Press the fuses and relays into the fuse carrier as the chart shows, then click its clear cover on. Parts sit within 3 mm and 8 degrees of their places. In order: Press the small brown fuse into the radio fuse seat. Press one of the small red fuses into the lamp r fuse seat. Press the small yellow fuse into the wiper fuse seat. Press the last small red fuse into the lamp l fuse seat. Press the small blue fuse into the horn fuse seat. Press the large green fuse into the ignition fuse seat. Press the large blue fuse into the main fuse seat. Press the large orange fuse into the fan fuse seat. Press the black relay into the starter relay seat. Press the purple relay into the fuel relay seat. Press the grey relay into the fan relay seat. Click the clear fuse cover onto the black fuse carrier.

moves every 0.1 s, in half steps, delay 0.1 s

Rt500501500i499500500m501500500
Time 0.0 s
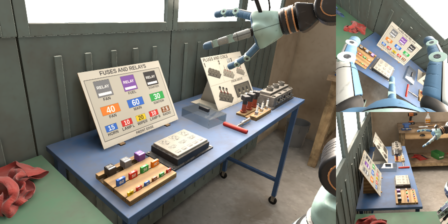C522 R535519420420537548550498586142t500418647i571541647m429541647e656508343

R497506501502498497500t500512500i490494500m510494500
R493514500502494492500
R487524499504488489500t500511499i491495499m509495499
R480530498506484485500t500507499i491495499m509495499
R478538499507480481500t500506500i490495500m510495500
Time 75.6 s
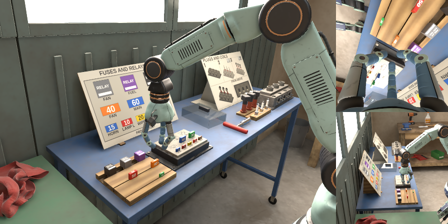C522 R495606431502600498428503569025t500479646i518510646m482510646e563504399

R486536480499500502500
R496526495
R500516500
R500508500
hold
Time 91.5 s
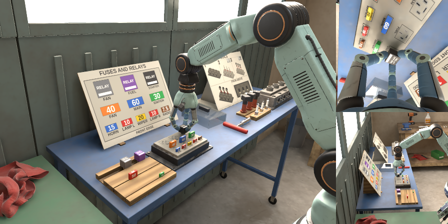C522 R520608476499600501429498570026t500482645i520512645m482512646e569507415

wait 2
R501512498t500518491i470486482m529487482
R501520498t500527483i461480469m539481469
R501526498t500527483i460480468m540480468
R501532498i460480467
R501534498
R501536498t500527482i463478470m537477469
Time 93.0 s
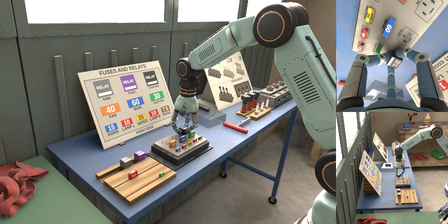C522 R521611475499600502429498570019t500487641i519507643m482508644e568508415

R500498500t500506497i489495495m511494495
Rt500499500i501500500m499500500
Rt500497500i502501500m498501500
Ri502501499m498501499
hold
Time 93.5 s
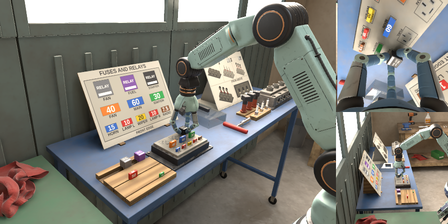C522 R521611475500600502429499570025t500485642i522508644m480509645e569508415

Rt500499500
hold
R500498500
R500486500
R498472499
R490458490
R475452479i499500500
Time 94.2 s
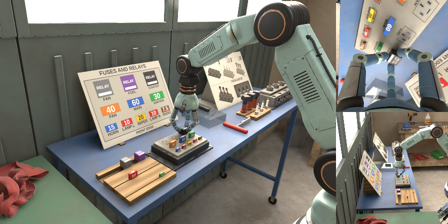C522 R520607475500600502429499570027t500483642i522508643m479509644e570506413

R455466458t500495501i500502501m498502501
R437488441t500492503i501504502m497503502
R427498435t500491504i502504503m497504502
R427500435t500493503i502504502
R428502433497498501500t500495502m499502501
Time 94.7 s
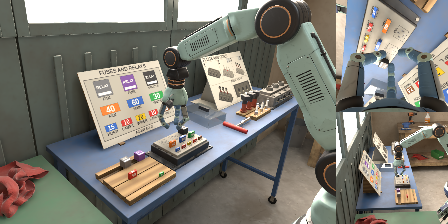C522 R505601461500600502429499570036t500475645i524512646m476512646e565506408

R428504433i501502501
R428508433m499501501
R430514434
R440522444
R453530457
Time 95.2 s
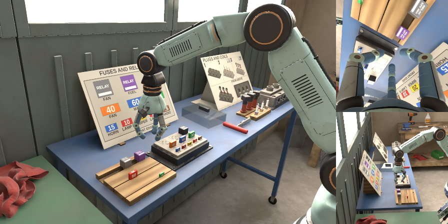C522 R486603444500600501428499570041t500472646i525515647m475514647e556511404

R469532473
R483532486
R494524494
R499516497
hold
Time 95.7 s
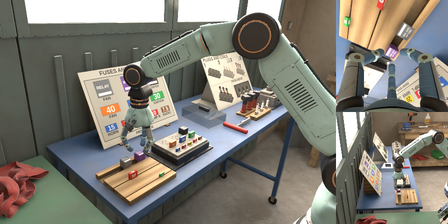C522 R480611438500600501428499570041t500472646i525515647m475514647e552514404

R500502500
hold
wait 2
R499510502498498499500
R499520502t500504501i495497500m505497500
R497520501
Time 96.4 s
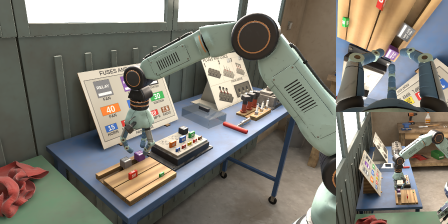C522 R480613438500600500428500569041t500472646i525515647m475514647e551515404

R500516500501500498500t500505500i495497500m505497500
R500510500t500506500i495497500m505497500
Rt500506500i499499500m501500500
R500502500t500501500i497499499m503499499
R500504500t500506497i490494495m510495495
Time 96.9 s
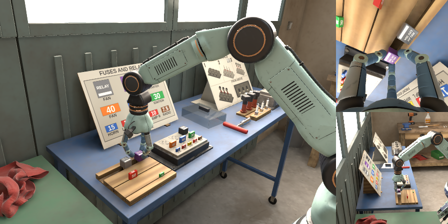C522 R480615438501600500428500569030t500478647i521512648m479512648e550516405

R500506500t500510494i482490491m518490491
R500506500t500514493i479489489m521488489
R500506500m520489489
Rm520490490
R500498500
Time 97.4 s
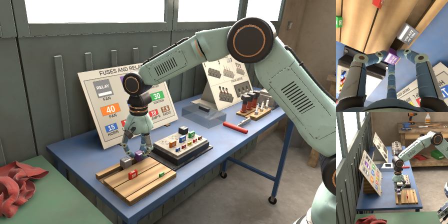C522 R480616438500600500428500569026t500480646i519510646m481510646e550516405

R500488500i480491490m520491490
R502474501
R504462505
R514452515
R530448529
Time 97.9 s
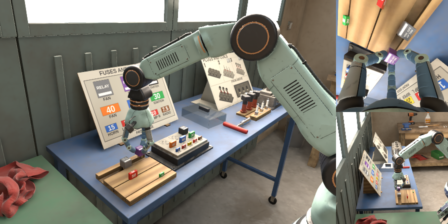C522 R481608440501600500427500569026t500480646i519510646m481510646e553513404

R553458549
R569472565
R578484573
R576494572
R569498565
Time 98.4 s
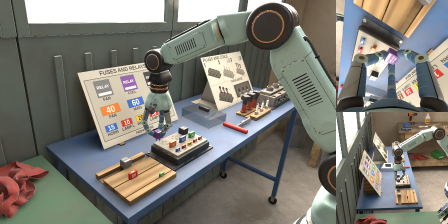C522 R499601456500600500428500569026t500480646i519510646m481510646e563507408

R559502555i479492490m521491490
R543502541
R530502529
R517502514
R508504507
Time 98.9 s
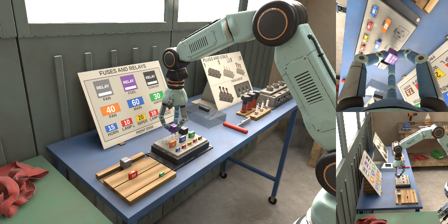C522 R510602466500600500428500569026t500480645i519511646m481510646e567506411

hold
hold
R498500499
Rt500512495m522492489
hold
hold
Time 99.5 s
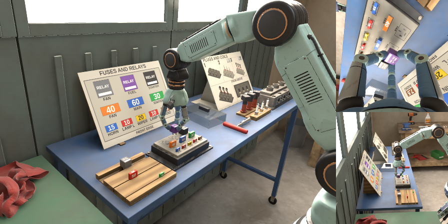C522 R510602467501600500428500569026t500480645i519511646m481511646e567506411

hold
R501508498502498501500t500511495i478492489
R501516498504496505500
R501514498
R501512498
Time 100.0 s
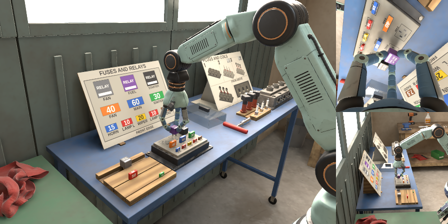C522 R510605466499600502426498568026t500481645i519511646m481511646e567506410

R500512500
R500512500
R500510500
R498510499
hold
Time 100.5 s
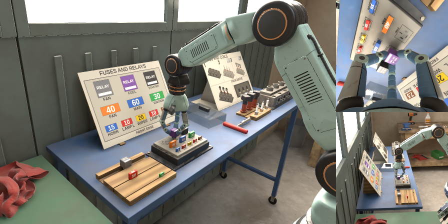C522 R510607466499600502426497568026t500481645i519511646m481511646e566507411

hold
R500506500
hold
hold
R500514500t500519490i468486479m532486479
R501522498t500528483i459480466m541480466
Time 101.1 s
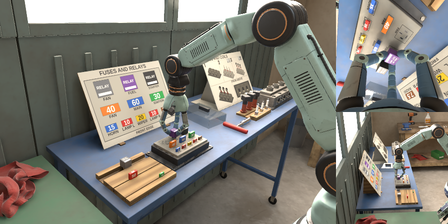C522 R510608466498600503426497568025t500482645i519511646m481511646e566507411

R501528498t500528483i458480465m542479465
R501532498
R501538498t500528482i461477467m539477467
R501542498
R500534500
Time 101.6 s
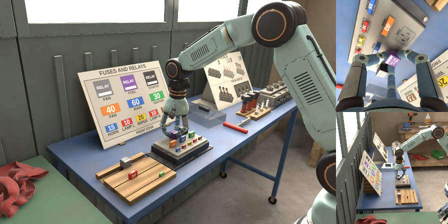C522 R510610466498600503426496567022t500484643i518510645m481509645e566507411

hold
hold
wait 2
R499514502
R500500500t500520488i469483478m532483478
R500498500t500507497i488493495m512494495
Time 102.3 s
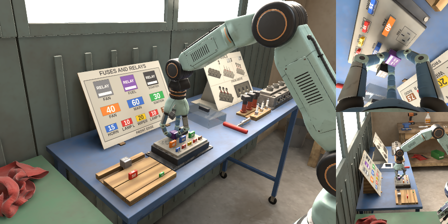C522 R511610466499600503426497567022t500484643i518510645m481508645e566507411

R500498500t500499500i501500500m500501500
Rt500497500i502501500m498502500
Rt500496499i503502499m497502499
hold
Rt500499500
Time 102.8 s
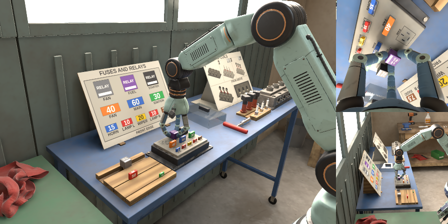C522 R511610466499600502426497568030t500480643i521511645m478510645e566507411

Rm499501500
R500498500
R498486499
R495470497t500497501i501501501m499501501
R485456487t500495502i502502501m499502501
R471450474t500495502m499502501
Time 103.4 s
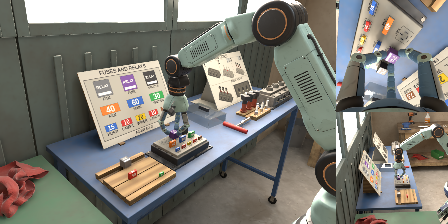C522 R510605465499600502426497568033t500478644i522512645m476511645e567506409

R453456454t500495502i502501501m499502501
R434466439498502499500i502501501
R426480432t500497501
R425492429
R425500429498500499500m500501500
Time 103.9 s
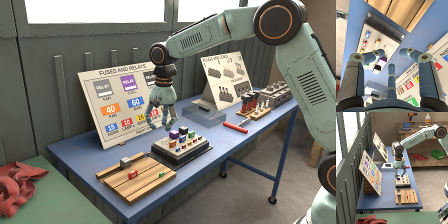C522 R494596451499600502427498568041t500472646i525514647m475513647e562506404

R425506429
R424516431497502501500
R428526433497502501500
R442540444
R458548460
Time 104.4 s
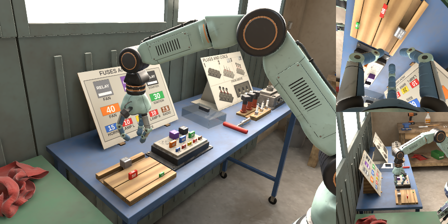C522 R474600432500600500428500569041t500471646i525514647m475514647e550514401

R476546477
R490540490
R498526496
R498516499
R500508500
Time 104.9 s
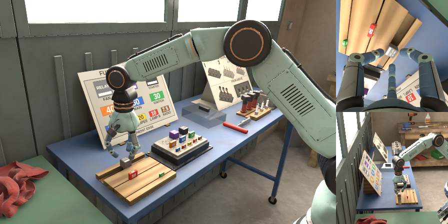C522 R470610428500600500428500569041t500471646i525514647m475514647e546518400

hold
hold
hold
hold
R498510499498502499500
R498520499t500504500i496498500m504497500
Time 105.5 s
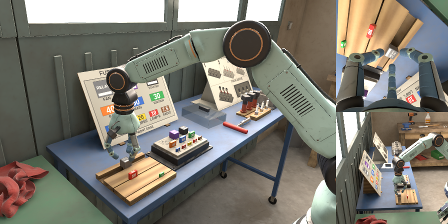C522 R470611428500600500428500569041t500471646i525514647m475514647e546518401

R500522500500502500500
R501518498t500504500i495498500m504497500
Rt500504500i495498500m504498500
R500504500t500504500i495497500m505498500
Rt500504500i500500499m500501500
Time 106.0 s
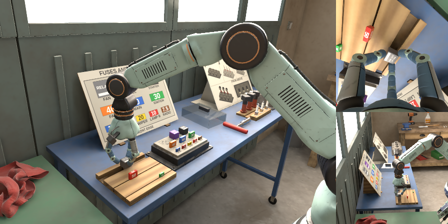C522 R469615427500600500429500570031t500477647i520512647m479511647e545519401

R500506500t500503499i495497498m505497498
Rt500508496i487493494m513493494
R500506500t500513494i480489490m520489490
R500506500t500513494i480490490m520490490
hold
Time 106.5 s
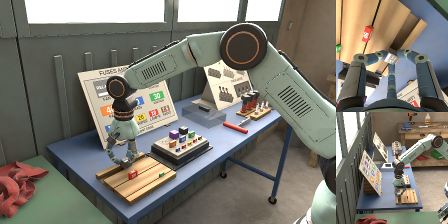C522 R469616427500600500429500570027t500479645i519510646m481510646e544520401

R500498500m519491490
R500488500
R502474501
R504460505
R516450516
R532450532
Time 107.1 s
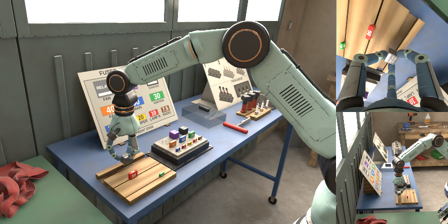C522 R470609428500600500429500570027t500479645i519510646m481510646e547516401

R555460553i480492491m520491490
R572472567
R580484574
R580494574
R570500566
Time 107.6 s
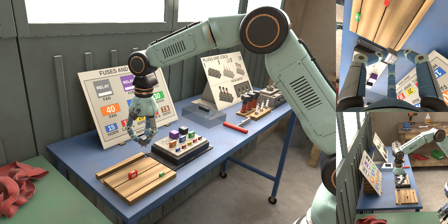C522 R488601444499600500429500570027t500480645i519510646m481510646e559508405

R559500555501498498500
R544500539
R531502527
R516504516
R505506507i480492490m520492490
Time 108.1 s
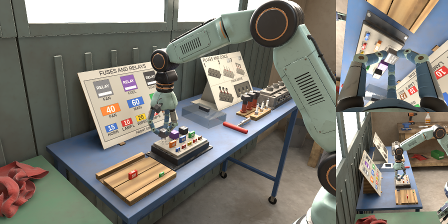C522 R501602456500600500428500569027t500480645i519510646m481510646e564507407

R502504501
hold
R500500500
hold
hold
Rt500511495i479493490
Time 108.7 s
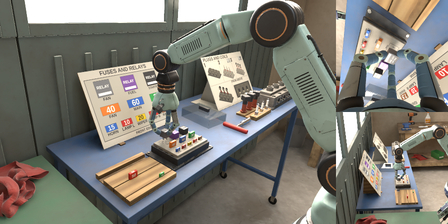C522 R501603457500600500428500569026t500480645i519510646m481510646e564507407

hold
hold
R500506500501502503500m521492489
R500512500501504505500
R500514500
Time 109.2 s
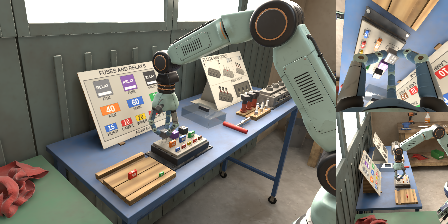C522 R501604457498600501429498570026t500480645i519511646m481510646e564506407

R498512499
R498512499
R500512500
R500510500m521493489
R500510500
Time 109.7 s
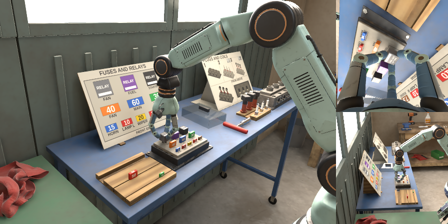C522 R501607457498600501429498571026t500480645i519511646m481510646e563507408

hold
hold
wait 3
R500512500t500518491i469486480m532487480
R501520498t500528483i460480467m541481467
R501528498i459480465m541480466
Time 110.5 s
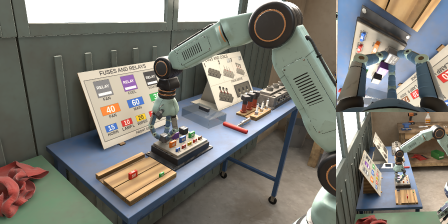C522 R501608456497600501429497571025t500482644i518511646m481511645e563507408

R501532498
R501536498t500527483i462477467m539477468
R501536498i462477468
R501536498
hold
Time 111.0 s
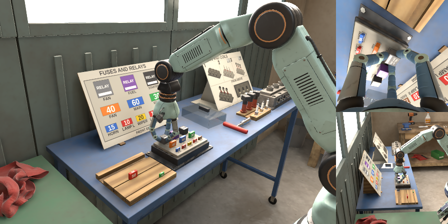C522 R501610456497600503429496570023t500483643i518508645m482511645e563508408

hold
hold
hold
R500514500
R500498500t500520489i469485479m531482479
R500496500t500507497i488494495m512493495
